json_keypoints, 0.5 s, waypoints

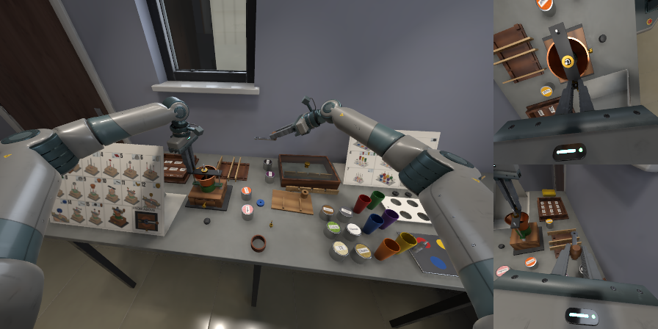R 854 -51 270, 32 75 -57, 92 -39 0, 27. L 673 306 184, 0 0 -100, -98 18 0, 13. Base. Camera 143 9 640, 78 8 -62, 10 -100 0
{"right": {"points": [815.9, -141.8, 338.9, 832.4, -42.2, 270.0, 875.7, -60.3, 270.1]}, "left": {"points": [673.8, 306.2, 304.0, 657.2, 309.4, 184.0, 689.6, 303.5, 183.9]}, "base": [0.0, 0.0, 0.000]}

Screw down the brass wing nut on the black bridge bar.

{"right": {"points": [815.9, -142.7, 338.9, 844.7, -48.2, 270.2, 863.3, -56.0, 270.2]}, "left": {"points": [674.1, 306.4, 303.8, 664.6, 311.0, 183.8, 682.6, 302.3, 183.7]}, "base": [0.2, -0.5, 0.000]}
